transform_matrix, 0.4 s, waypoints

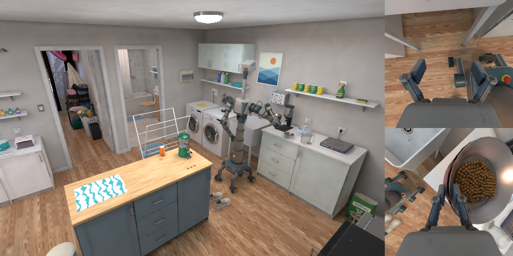R 424 -170 1142, 52 11 -85, 70 -63 34, 16. L 208 223 580, 58 -7 -81, -13 -99 -1, 96. Base. Camera -2225 -1799 2173, 55 74 -39, 80 -59 0
right matrix: 0.493 0.701 0.516 0.424 0.771 -0.626 0.114 -0.170 0.403 0.342 -0.849 1.142; gripper: 0.016
left matrix: 0.803 -0.132 0.582 0.208 -0.114 -0.991 -0.067 0.223 0.585 -0.013 -0.811 0.580; gripper: 0.096
base: 0.000 0.000 0.000

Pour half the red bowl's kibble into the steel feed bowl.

right matrix: 0.491 0.698 0.522 0.423 0.772 -0.626 0.110 -0.167 0.403 0.349 -0.846 1.143; gripper: 0.000
left matrix: 0.802 -0.132 0.582 0.208 -0.113 -0.991 -0.069 0.224 0.586 -0.010 -0.810 0.580
base: 0.003 -0.016 0.001
